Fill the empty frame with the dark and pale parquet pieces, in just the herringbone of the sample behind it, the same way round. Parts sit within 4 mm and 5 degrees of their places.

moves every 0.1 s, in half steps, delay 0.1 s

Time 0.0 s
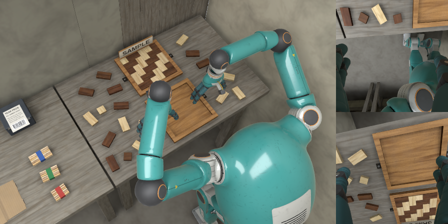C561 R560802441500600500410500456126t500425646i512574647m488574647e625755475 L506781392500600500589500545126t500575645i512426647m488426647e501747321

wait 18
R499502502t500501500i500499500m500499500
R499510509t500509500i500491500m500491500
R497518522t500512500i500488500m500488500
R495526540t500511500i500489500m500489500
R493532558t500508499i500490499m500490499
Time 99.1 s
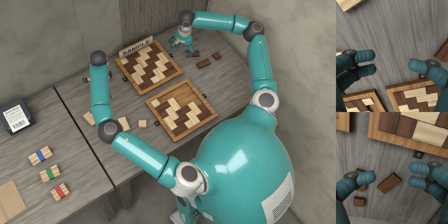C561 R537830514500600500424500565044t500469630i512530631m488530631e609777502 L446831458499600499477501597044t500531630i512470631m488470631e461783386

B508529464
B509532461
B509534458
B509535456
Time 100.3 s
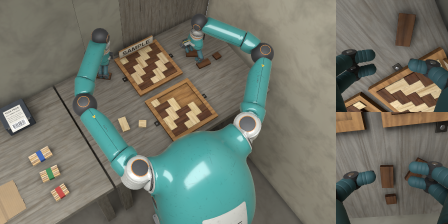C561 R550830509501600500450500587044t500469630i512530631m488530631e615777473 L446831487499600499511501599044t500531630i512470631m488470631e436783413

B502510487
hold
hold
hold
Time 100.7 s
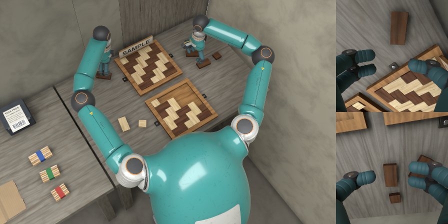C561 R551830508501600500451500587044t500469630i512530631m488530631e615777471 L446831488499600499513501599044t500531630i512470631m488470631e435783415

hold
hold
R511526505 L493520503
R527552511 L486540507
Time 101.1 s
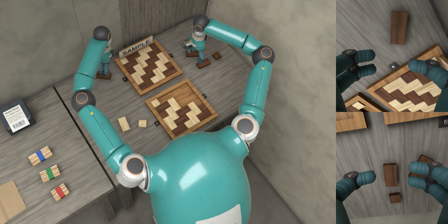C561 R552831509500600500451500587044t500469630i512530631m488530631e616778471 L446832488499600499513501599044t500531630i512470631m488470631e434784415

R549568521 L474558514
R563566525 L466564518
R556548521 L471556514
R539524514 L482536509
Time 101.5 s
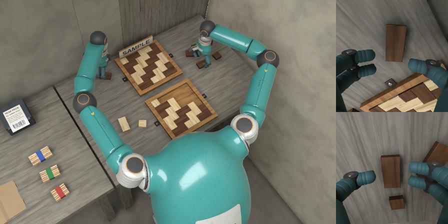C561 R564845514500600500451501587044t500469630i512530631m488530631e623784470 L440845491499600499513502599044t500531630i512470631m488470631e435790417

R519508508 L489518505
hold
hold
hold
L500510500501498498500
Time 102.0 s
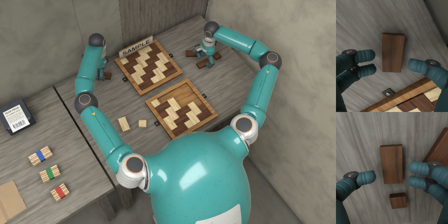C561 R566846514500600500451500587044t500469630i512530631m488530631e625784469 L439847492499600499513501599044t500531630i512470631m488470631e436792417

L502522501t500497500i500501500
L502526501t500495499i500502499m500502499
L502522501t500494500i500504500m500504500
L500514500i500505500m500505500
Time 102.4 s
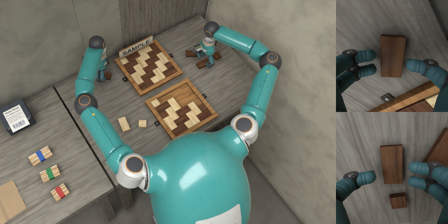C561 R566846514501600500451500587044t500469630i512530631m488530631e624784469 L439852492500600499512501599038t500527629i512471631m488472630e435794417

L501508498i500505500m500505500
L500504500t500498500i500505500m500505500
Li500505500m500505500
Lt500498500i500505500m500505500
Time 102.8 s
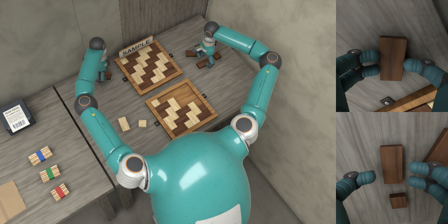C561 R566846514501600500451500587044t500469630i512530631m488530631e624784469 L439853492500600499512501599030t500524630i512477631m488477631e435795417

Lt500501500i500501500m500501500
Lt500499499i500502499m500502499
Lt500498498
Lt500496499i500503499m500503499
Lt500496499
L501494498
L501480498
L507464497500496500500i500503499m500504499
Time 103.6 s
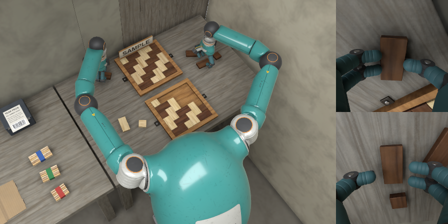C561 R566846514501600500451500587044t500469630i512530631m488530631e624784469 L439851491500600499512501599029t500524630i512478631m488478631e435794417

L520458492500488500500
L537462484500484500500t500495498i500505498m500505498
L554474476500480500500
L574484472500478500500
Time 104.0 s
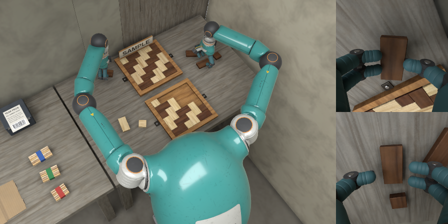C561 R566846514501600500451500587044t500469630i512530631m488530631e624784469 L447843488500600500501500600029t500524630i512479631m488479631e433790415

L588492465500478500500
L599498460500478500500
L600500458498476499500
L600500458498476499500
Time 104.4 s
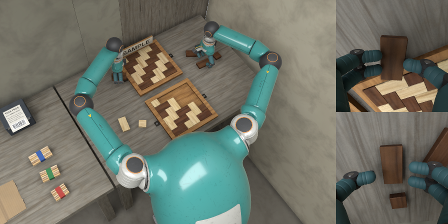C561 R566846514501600500451500587044t500469630i512530631m488530631e624784469 L465842482499600500486500599029t500524630i512479631m488479631e432789415

L600500458498478499500
L602502460499478497500
L600500458501476498500
L600502458500476500500
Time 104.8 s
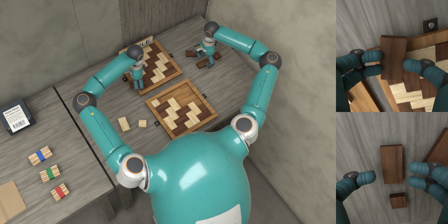C561 R566846514501600500451500587044t500469630i512530631m488530631e624784469 L487842473500600500469500595029t500524630i512479631m488479631e437789418

L600502458498478499500
L593506461498478499500
L580508467498478499500e540496522
Re499492497 L563512475498480499500e535494516
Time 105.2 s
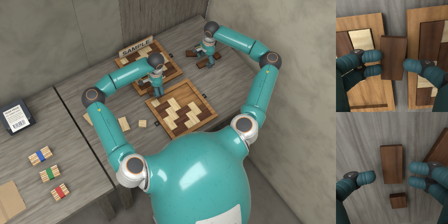C561 R566846514501600500451500587044t500469630i512530631m488530631e624784469 L509843463499600500452500588029t500524630i512479631m488479631e446788424

L543512483500482500500e526500512
L523508491500488500500
L509506497
hold
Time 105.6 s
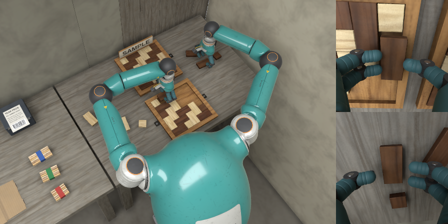C561 R566846514501600500451500587044t500469630i512530631m488530631e624783469 L516845461499600500444500583029t500524630i512479631m488479631e450788426

L500500500501500498500
hold
hold
L498504499507500504500
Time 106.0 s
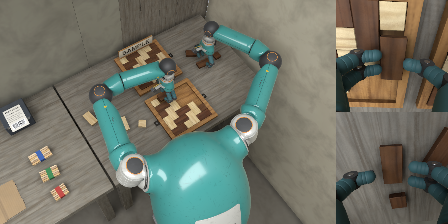C561 R566846514501600500451500587044t500469630i512530631m488530631e624783469 L516845461500600500444500583029t500524630i512479631m488479631e450788425

L498510496512500508500
L499510494508500506500t500494497m500505498
L499508497
L502506497
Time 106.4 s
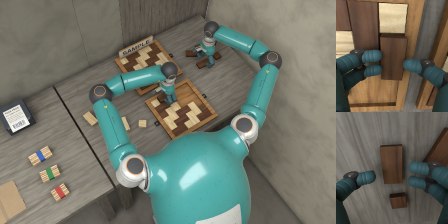C561 R566846514500600500451500587044t500469630i512530631m488530631e624783469 L515847460496600506444493583029t500524630i512479631m488479631e450788425

L503502495
L502500497498500499500
R500502500 L500500500497500498500
R502512501 L499502502493500496500
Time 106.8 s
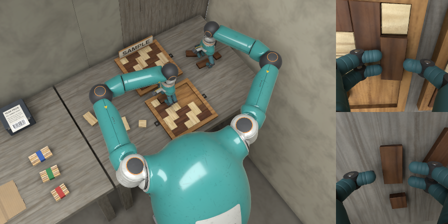C561 R566846514500600500451500587044t500469630i512530631m488530631e624783469 L516847460497600505444495583029t500524630i512479631m488479631e450788425

R502522501t500501500i500497500m500497500 L499504502490500493500
R502524501t500502500 L497508501
R500522500t500507500i500494500m500495500 L496510499
R500516500i500494500m500495500 L497506498
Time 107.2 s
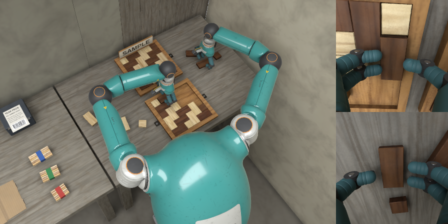C561 R566850514501600500451500587039t500471630i512527631m488527631e624785469 L515849460500600500444500583029t500524630i512479631m488479631e449790425

R500508500i500494500m500495500 L497504498t500495498i500504499m500504499
Ri500494500m500495500 Lt500498500i500501500m500501500
Rt500502500i500494500m500495500 Lt500501500i500499500m500499500
Rt500497500i500500499m500498500 Lt500503500i500498500m500498500
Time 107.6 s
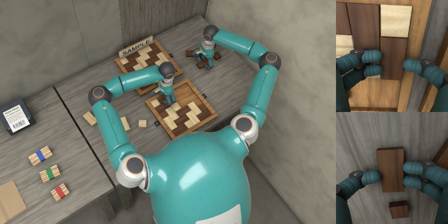C561 R566851514500600500451500587030t500475630i512522631m488522631e624785469 L515849460500600500444500583029t500524630i512479631m488479631e448790425

Rt500500499i500498499m500499499 Lt500504500i500496500m500496500
Rt500502498m500499499 L502500501i500495500m500495500
Rt500504498i500496499m500497499
hold
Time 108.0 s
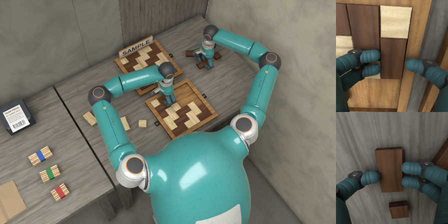C561 R566851514501600500451500587029t500475629i512521631m488521630e624786469 L515850460500600500444500583036t500528630i512475631m488475631e449791425

R500498500i500496499 L498498499500502500500t500503500i500496500m500497500
R500484500t500504499m500496499 L496492499500510500500m500496500
R499468497t500505498i500495498 L488484497500518500500
R497460491500498500500t500506498m500495498 L472480491500526500500
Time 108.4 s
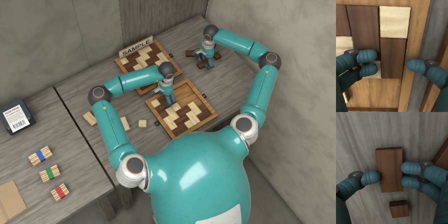C561 R566848514501600500451500587028t500475630i512520631m488520631e625784469 L514848459500600500450500587043t500530630i512471631m488470631e447790424

R492460480 L453480483500532500500
R485468468498498499500 L431484478500536500500
R478478457 L414490474500536500500
R475490445500498500500 L408496472499536502500
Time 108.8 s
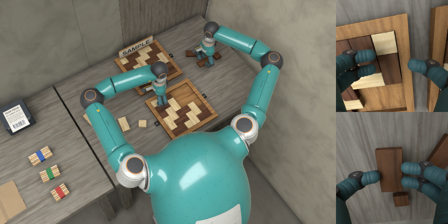C561 R564842509501600499450501587028t500475630i512520631m488520631e625782468 L503844456500600500471500596044t500531630i512470631m488470631e435789417

R473496436 L409498471499536502500
R472500433499498502500 L409500471497536501500
R470500434e498490499 L409500471498536499500e437496432
R470500434498498499500e496488499 L409500471500536500500e443494426
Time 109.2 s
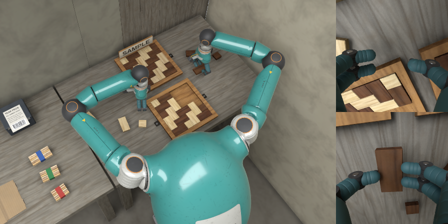C561 R558841495500600500449500586028t500475630i512520631m488520631e626780467 L482844449500600499497501600044t500531630i512470631m488470631e421789403

R471500435498496499500 L409500471499536502500e450494428
R471500435 L409500471499538502500e455494424
R471500432 L409500471500538500500
R471498432500498500500 L408498472500536500500
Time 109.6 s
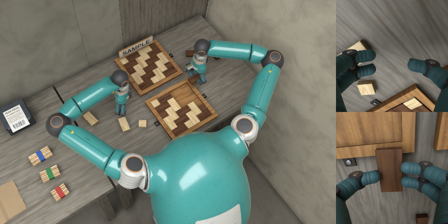C561 R551841481501600500447501585028t500475630i512520631m488520631e624779468 L463844442500600500525500597044t500531630i512470631m488470631e410787386

R470500434 L409502471499536502500
R470502434499498502500 L409502471499536502500
R471504435499498502500 L412504473499536502500
R476506443498498499500 L422504477500536500500
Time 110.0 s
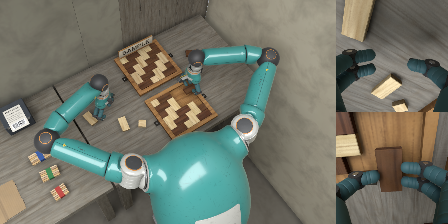C561 R544841465500600500446500584028t500475630i512520631m488520631e618778470 L440845435500600499553501585044t500531630i512470631m488470631e405786370

R481510453498498499500 L434506480500536500500
R486512467 L452508485499530502500
R490512479499498502500 L471508490499522502500
L488506497500512500500
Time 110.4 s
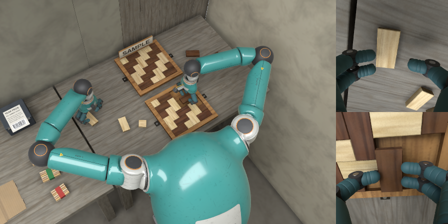C561 R541843457501600500445501584028t500475630i512520631m488520631e613779472 L430846432500600499569501572044t500531630i512470631m488470631e404786362

R499502497
L500500500
hold
R499502502
R496510502e494500501
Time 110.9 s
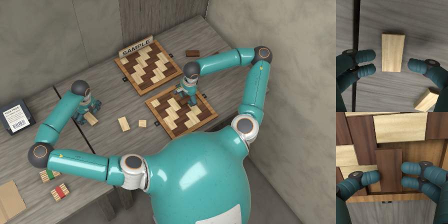C561 R541844456500600499444501583028t500475630i512520631m488520631e613779472 L429846431500600499571501570044t500531630i512470631m488470631e404786362

R494518501500502500500e493502503 L500502500
R497520501 L501512498502500501500
R498518499 L503524499t500497499i500501499m500501499
R501512496 L501526498t500495499i500502499m500502499
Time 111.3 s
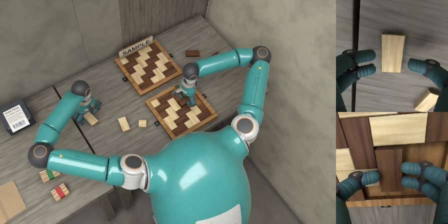C561 R540847457500600499445501584028t500475630i512520631m488520631e612781473 L429848431499600499571501570044t500530630i512470631m488470631e404786361

R499504494 L499520502t500494500i500504500m500505500
R499502494 L500514500i500505500m500505500
R499500494t500505498i500496499m500497499 L500508500i500505500m500505500
R499500497t500501500i500499500m500499500 Lt500499500i500505500m500505500
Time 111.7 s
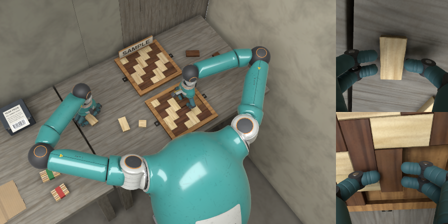C561 R540848456500600499445501584028t500475630i512520631m488520631e612781473 L429852431499600499571501570033t500525630i512474630m488474631e404787362

R500500500t500499500i500501500m500501500 Lt500499500i500505500m500505500
Rt500497500i500502500m500502500 L500500500t500498500i500505500m500505500
Rt500496500i500504500m500504500 Lt500501500i500501500m500500499
Ri500506500m500506500 Lt500499498i500501499m500501499
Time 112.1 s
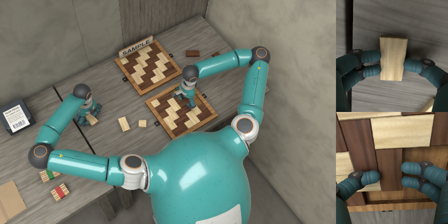C561 R540848456500600499445501584032t500473630i512522631m488522631e612781473 L429852431499600499571501570029t500525630i512478631m488478631e404787361

Rt500499500 Lt500498498
Lt500497499i500503499m500503500
Rt500502500i500500499m500499500
R501496503t500497500i500504500m500504500 L500492500
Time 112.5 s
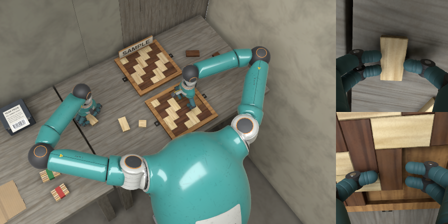C561 R540848456500600499445501584038t500472630i512526631m488527631e612781473 L429852431499600499571501570029t500524629i512479630m488478630e404787362

R501488506500504500500 L500478500t500496499m500503499
R502482516502508501500 L508464503t500495498i500504499m500504498
R504480529502510501500 L520458506500502500500e503484509
R511482545500512500500 L540464512500504500500
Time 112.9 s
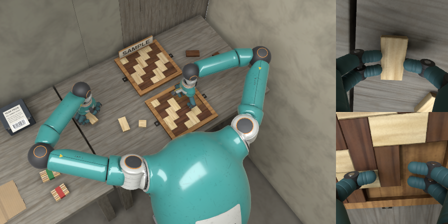C561 R540845459500600500449500586044t500469630i512530631m488530631e614780472 L431845432499600500572500570029t500524630i512479631m488479631e404785362

R514486562500514500500 L559476520500504500500t500494497i500505498m500505498
R515490570500512500500 L579486526500504500500
R514492572500512500500 L593494531498504499500
R515490570500512500500 L599500532498504499500
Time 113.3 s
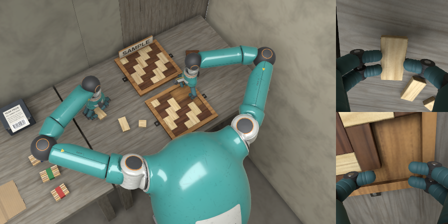C561 R543843473500600499458500591044t500469630i512530631m488530631e618780471 L447842437500600499574501567029t500524630i512479631m488479631e406787375

R515488570501512498500e505492496 L600502533500506500500e532504589
R515486570501512498500 L603500533
R513482571502512501500 L603500533500504500500
R513484571502514501500 L600500533500504500500
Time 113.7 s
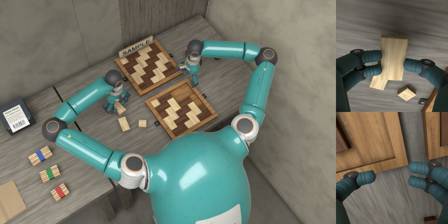C561 R547839489500600499467501594044t500469630i512530631m488530631e619779470 L470842445499600499576501565029t500524630i512479631m488479631e415788395

R514484572501514498500 L600500533501504498500
R515484570501512498500 L601500532501506498500
R514484569502512501500 L601500532
R515484570502512501500 L601500532500504500500
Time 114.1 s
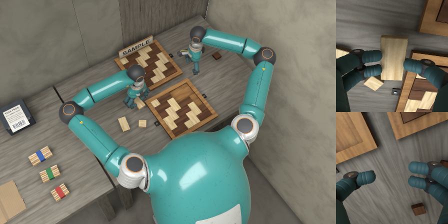C561 R550836504500600499476501597044t500469630i512530631m488530631e616780471 L492842452499600499578501562029t500524630i512479631m488479631e429790412

R514484572501512498500 L600500533500506500500e581496562
R513484571501512498500 L600502533e588492556
R513484571503512499500 L601502532501504498500
R514484565503514499500 L594506529501504498500
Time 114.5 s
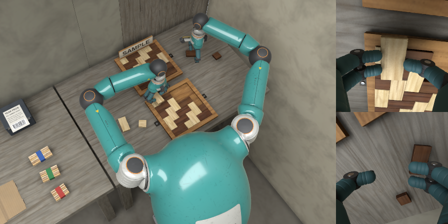C561 R552833518500600499484501599044t500469630i512530631m488530631e610780473 L511842459499600499580502560029t500524630i512479631m488479631e448789425

R513484557502514501500 L580508527501504498500
R508488542500510500500 L562512519501504498500
R504490529501508498500 L542512513501504498500
R502494516503506499500 L522508507
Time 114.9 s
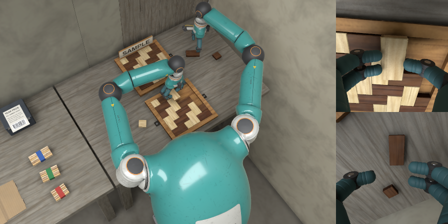C561 R555830529500600499493501600044t500469630i512530631m488530631e603780474 L527844464499600499582501557029t500524630i512479631m488479631e462790430

R501498506 L508504503
hold
hold
L498500499502500501500
